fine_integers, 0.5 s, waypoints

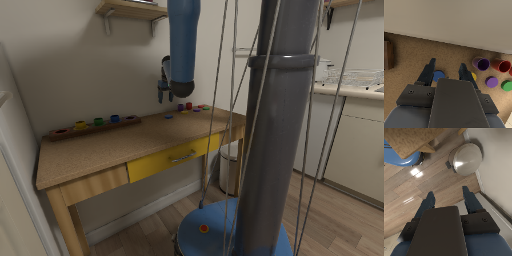R 382 -330 820, 10 0 -99, 99 -1 10, 70. L 537 219 851, 28 10 -96, 30 -95 -1, 59. Base. Camera -542 400 1078, 89 -29 -36, -31 -95 -2
38192,-32959,82003,21784,21631,1114,6990,53677,21917,85103,-30205,-4617,-4557,5930,0,0,0

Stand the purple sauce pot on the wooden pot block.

38193,-32959,82000,21786,21634,1121,6990,57484,12759,83322,-30252,-4603,-4574,5930,-2,1,-1
